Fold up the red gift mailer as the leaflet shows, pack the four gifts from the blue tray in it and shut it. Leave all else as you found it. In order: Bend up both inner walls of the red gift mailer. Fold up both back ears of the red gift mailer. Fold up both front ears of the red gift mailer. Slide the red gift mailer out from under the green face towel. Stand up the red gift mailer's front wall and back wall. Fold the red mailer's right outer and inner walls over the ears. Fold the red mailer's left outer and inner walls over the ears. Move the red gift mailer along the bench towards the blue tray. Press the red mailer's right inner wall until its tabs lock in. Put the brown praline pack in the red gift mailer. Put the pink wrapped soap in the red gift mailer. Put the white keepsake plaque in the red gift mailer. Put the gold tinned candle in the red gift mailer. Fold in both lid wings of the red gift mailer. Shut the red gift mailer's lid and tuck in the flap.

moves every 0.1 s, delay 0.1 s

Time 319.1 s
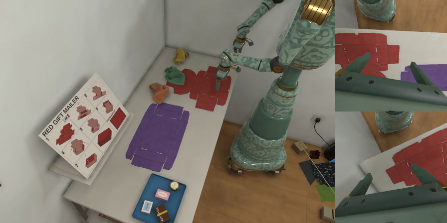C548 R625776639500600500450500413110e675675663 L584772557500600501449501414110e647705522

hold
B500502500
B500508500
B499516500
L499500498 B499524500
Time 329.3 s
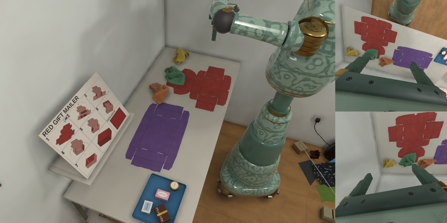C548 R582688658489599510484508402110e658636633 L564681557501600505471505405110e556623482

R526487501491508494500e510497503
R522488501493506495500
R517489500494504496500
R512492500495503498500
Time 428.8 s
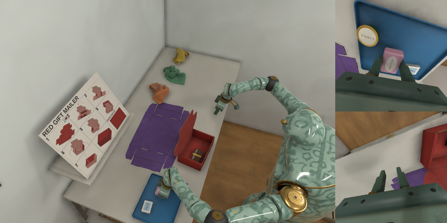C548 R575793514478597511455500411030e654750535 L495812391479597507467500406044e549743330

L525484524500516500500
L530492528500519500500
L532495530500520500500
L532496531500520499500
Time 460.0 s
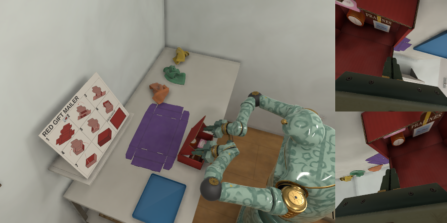C548 R555793480424550542449495414002e631769520 L535793440419550532465504406002e546740362

R508513498510498513500 L507514494505503514500e500535499
R507510501511493508500 L504511493500507512500e499531487
R506506504512490502500 L502508492496511509500e499518479
R504503504508492499500 L501504494496508505500e499507483
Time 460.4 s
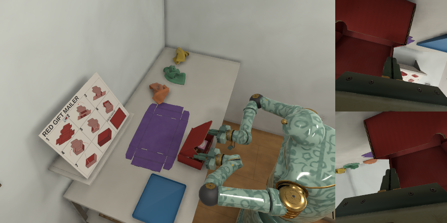C548 R558798479414530541456499410002e636774521 L537797437414531541457500410002e546752361

L501502497
hold
hold
R499499502500502499516
R502498502
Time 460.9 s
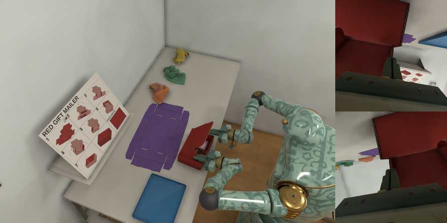C548 R559799480412529538462503408002e638771524 L538798436415529543454497411002e546754357

R515493497500501498500
R527487491500499496500e507501504
R522487494500496492500
R511491501499494487505
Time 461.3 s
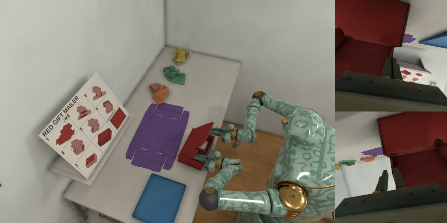C548 R565796479413531538462504408018e640771525 L538798436415529544453497412002e546755357

R505493506498493484500
R505492506498493483500
R505492506498492483500
R505492507498492482504
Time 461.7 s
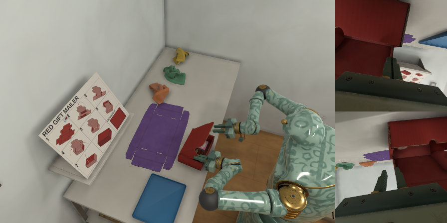C548 R568793480418549529472510404023e644761530 L538798436415529544453497412002e546755357

R505492507499492482500
R505491506499492484503
R504491506500491485500e508477504
R502491506500491486503
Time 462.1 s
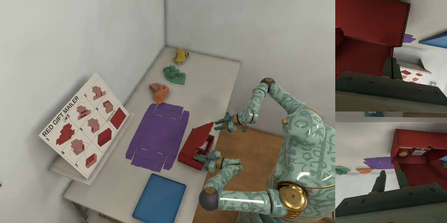C548 R570790483429568519486514402030e649751533 L538798436415529544453497412002e546755357

R499489505502490486500
R497486506504488485504
R494484505506486487500
R491483505507485489504
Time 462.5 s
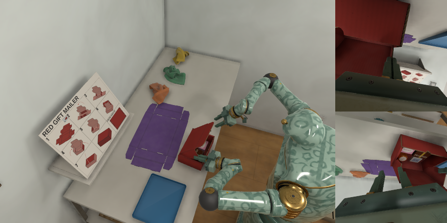C548 R570785486443581512505518402037e649743533 L538798436415529544453497412002e546755357

R489483504508485491500
R488482504508485491504
R488482504508485491500
R488482504508485492504
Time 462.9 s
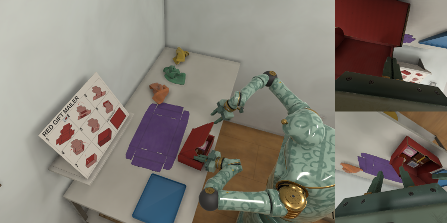C548 R565778487453587510529526408045e645737531 L538798436415529544453497412002e546755357

R489483504508485492500
R489483505509485492503
R489483504509485492500
R488483502508486492503
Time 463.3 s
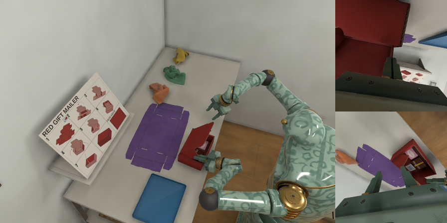C548 R560771489461591511552532421052e639732527 L538798436415529544453497412002e546755357

R486486497507486492500
R484489489507485493500
R480494473506485494500
R476499458505485496500
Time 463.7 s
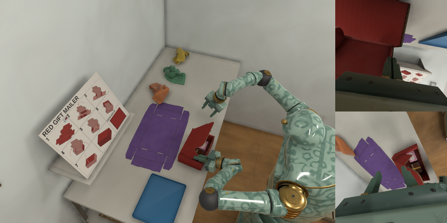C548 R555765488469594514571533438055e631728520 L538798436415529544453497412002e546755357

R474503450504485496500
R476503453504486497500
R485502470502492498500
R495501488501497500500
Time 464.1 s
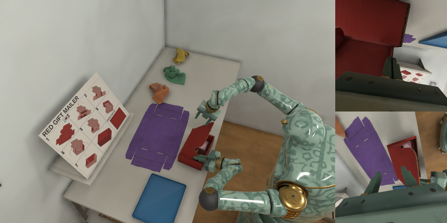C548 R545766470472595514585531457055e617727505 L538798436415529544453497412002e546755357

R500500499
hold
hold
hold
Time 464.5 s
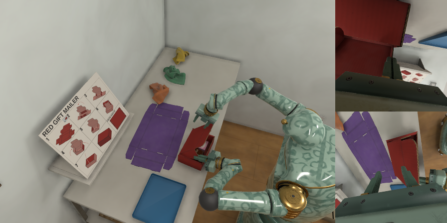C548 R543766467472595514586531459055e615727502 L538798436415529544453497412002e546755357

R504506490
R508513481
R511519482
R513523489500500500504
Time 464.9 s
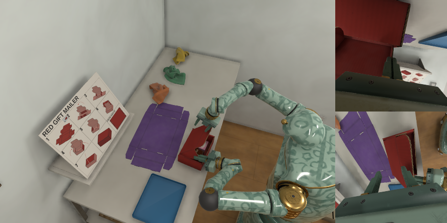C548 R545770462472595514586531459055e615727502 L538798436415529544453497412002e546755357

R512527494
R508532496
R500532501500500500500
R494529504501500501483
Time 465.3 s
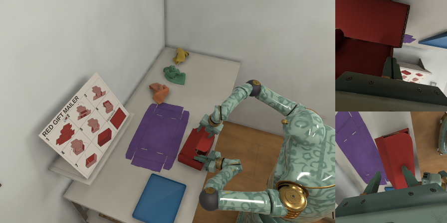C548 R549780460472595514586532459058e615732504 L538798436415529544453496412002e546755357

R490523506503500505500
R488518507505500509463 L499499500
R488513508506500512500
R489511508506501512500
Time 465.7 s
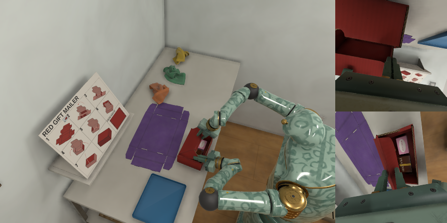C548 R545787461463591518582541461019e614738505 L537798436414529543454496411002e546755358

R492509506504501508500
hold
hold
R499500501
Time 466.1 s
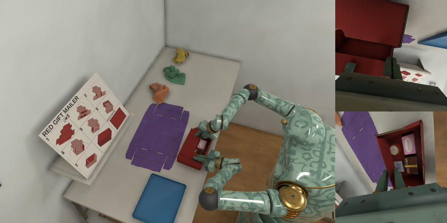C548 R543790463455587521578550462018e615741506 L537798436415530543454496411002e546755357

R500500501500500499515 L502499500500502500516
R504499499498500496500 L501499499
R510498495496500492513 L502498496500501500504e500505491
R512496494496500491500 L513493490500501499500e502518485
R511494494496500492500 L523488484501501497496e503520483
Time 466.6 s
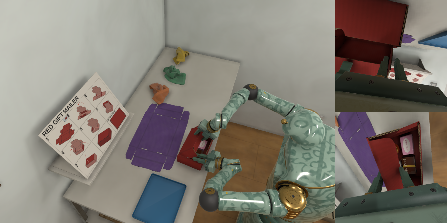C548 R545790462460590519581544461043e615740506 L537798436415530544453496412018e546755356

R508494496497500495500 L517491484501500492500
L504496488501500488496
L496500490502500484500
L493501490502500482500
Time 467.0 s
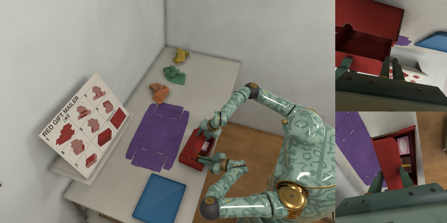C548 R548788461467593515584536460043e615738506 L543795430419538545453502412009e546758348

L494501490502501482500e501479469
L494500490502501482497
L494501491501501482500
L494501494501502482495
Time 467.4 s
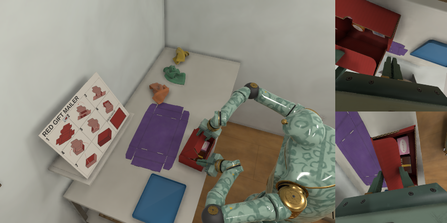C548 R548788461467593515584536460043e615738506 L541795426431556547454517413003e547750336

L494503497501503482500
L493504500500504482500
L493506503500505482500
L494506506500506483500
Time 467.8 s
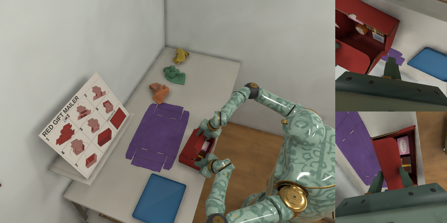C548 R548788461467593515584536460043e615738506 L538797424450571549457529414000e549747327

L494507508499507483500
L494507510499507483500
L494507510499507483500
L494507510499507483500e497497510
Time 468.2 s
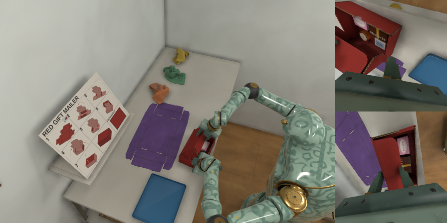C548 R548788461467593515584536460043e615738506 L535800428474581553458540418000e550745327

L494507510499508483500
L494506510499507483500
L494507509499507483500
L495505508499507485500
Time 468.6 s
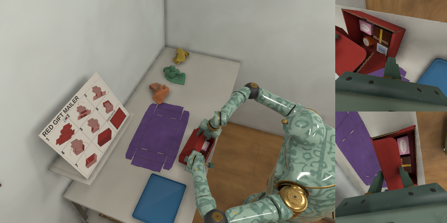C548 R548788461467593515584536460043e615738506 L532803432503585553462550422000e547747334

L497503505500505490500
hold
L501500500
hold
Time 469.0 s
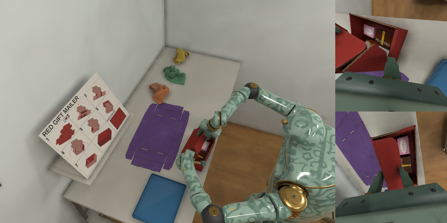C548 R548788461467593515584536460043e615738506 L530804434516584552464554424000e547749338

hold
L504504501
L507508501500499500500
L509510501
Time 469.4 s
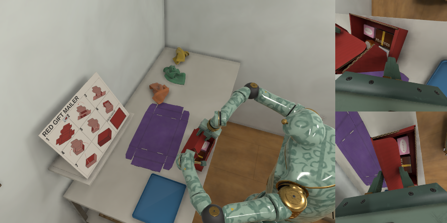C548 R548788461467593515584536460043e615738506 L531805434516584552464554424000e547749338

R501501499 L508509501500498500500
R506506497 L506506501
R510513495500499500497
R510518495
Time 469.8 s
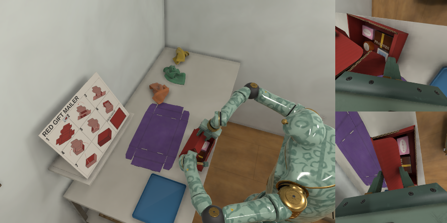C548 R549789460467593516584536460043e615738506 L533807435514583553465555424000e547750337

R508520496
R506521497501499501500
R506522498502499502503
R507521497502500504500
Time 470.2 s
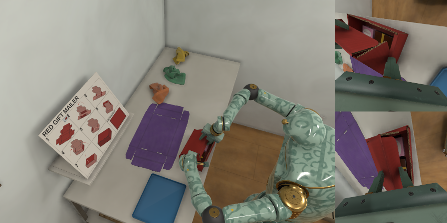C548 R552796458466593516584538461041e615742507 L533807435514583553466555424000e547750337

R508517497502500505500
R506512498502500504500
hold
hold
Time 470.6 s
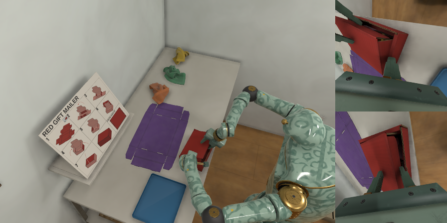C548 R555802457460590518581544463045e616746508 L534807435514583553466555424000e547750337

hold
R507506497498500496523 L500498496
R513512494496500492500 L498493491
R513517494496500491500 L496490490
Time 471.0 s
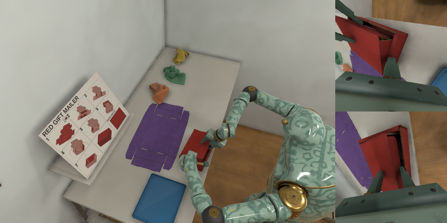C548 R556803457461590518582543462057e616746508 L534807434515583553465555424000e547750336

R508518496496500491500 L496491492
R504512498497500494500 L498495495
R502505499 L499498498
hold
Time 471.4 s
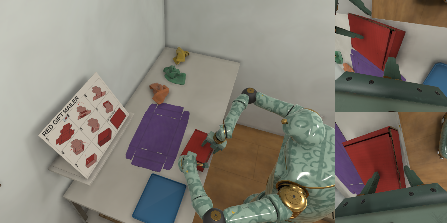C548 R559809455471595514586532460069e616749507 L532804431515584553465554424000e548749334

hold
R501506500
R501510500
R501509500
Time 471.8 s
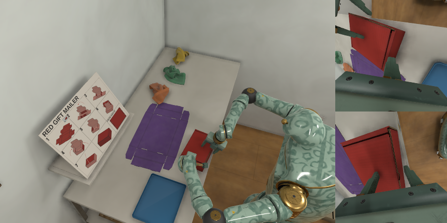C548 R559810455471595513586532460069e616750507 L532804431515584553465554424000e548749334

hold
hold
R502486502498501498500 L500489489499501501510
R504468507497503498500 L500479479498501502514
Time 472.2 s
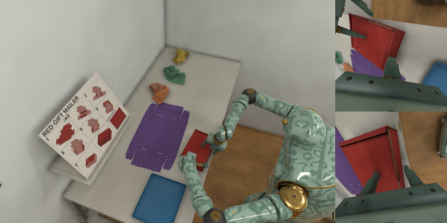C548 R560811455471595514586532460069e616750508 L532804430515584552465554423000e548748332

R509461517495508500500 L500476478497502504500
R515469527493512501500 L501480482495503506511
R516475534492515501500e529489528 L501484485494503507500
R516476535492516501500e532491528 L501485484493503507512
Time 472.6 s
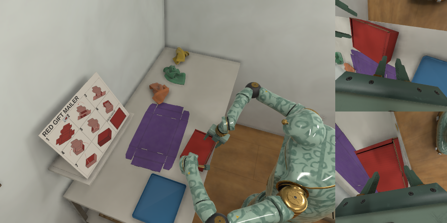C548 R563799461472595510581529450068e621743514 L532796423511587549460549422025e549744327

R517475533492516501500 L501484483493503507500
R517475533491516501500 L501483483493504507511
R517475534491516502500 L501484484494504507500
R516475535492515502500 L501485485494503507512e505484493
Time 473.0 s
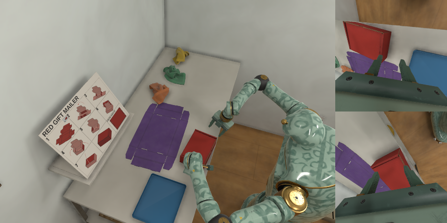C548 R569789476472596505567523430068e635739525 L532789416504592540452537420048e551738324

R516475534492515501500 L501484485493503507500e504485496
R515478531492514501500 L501485486494503507500e504487496
R510486520495509500500 L501491490496502504500
R504494508 L501496496498501501500
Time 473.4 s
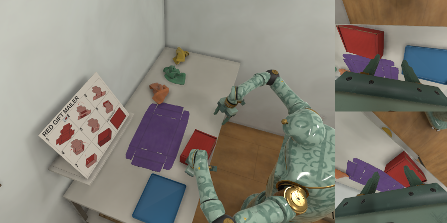C548 R575779490471596499550515414068e650736533 L533783410496595532445524420060e553733322

R500498501500501500500
L500500500
hold
hold
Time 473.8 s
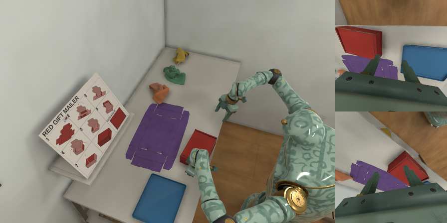C548 R576778492470596498547513413068e652735533 L533782409495595530445522420060e553732322

hold
hold
R501500500
hold
